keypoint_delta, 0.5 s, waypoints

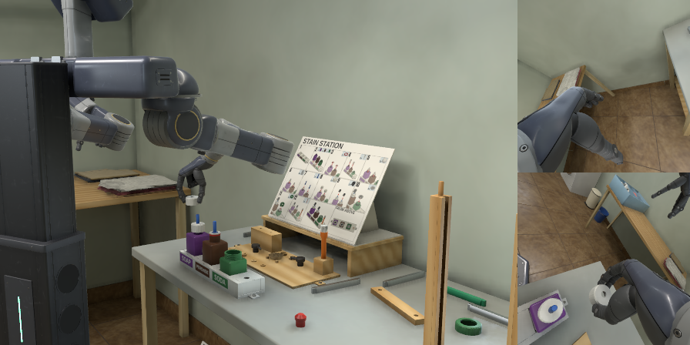R -208 373 1717, 1 100 1, -93 0 37, 33, tips 15 21 124, 24 68 126, 6 70 125, -10 41 57, -21 40 52. L -578 236 1944, 0 100 0, -45 0 -89, 96, tips 15 12 123, 21 -106 124, 4 -106 125, -13 -107 122, -28 -104 102. Base. Camera 564, 0 17 99, 100 0 0

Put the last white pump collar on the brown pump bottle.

R547482411485499529511499465t501518496i499490497m499491497r499502499l500501499 L500500500500500500500500500 B500500500
